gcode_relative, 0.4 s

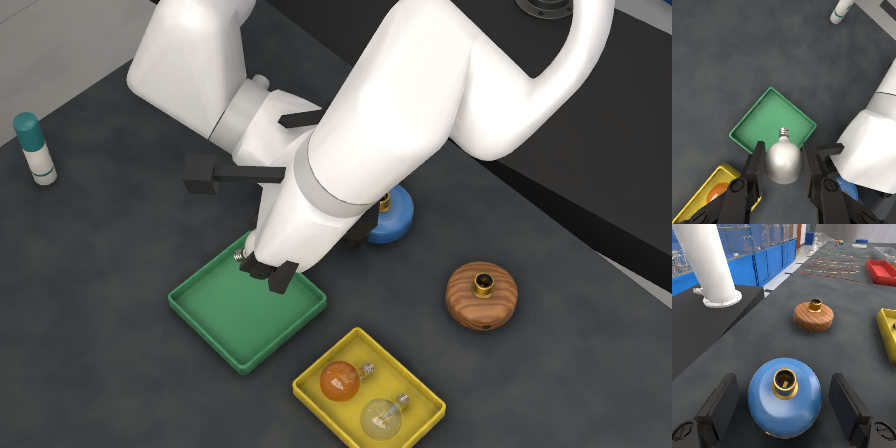R 342 36 25, -19 90 -38, 98 21 0, 89. L 491 20 121, 12 -44 -89, -86 -49 13, 38. Camera 895 402 969, -45 -33 -83, -59 81 -1

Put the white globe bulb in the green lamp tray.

T2 G91 G1 X10.3 Y-12.3 Z-13.2 A1.3 B-5.8 C-13.0 S33.5
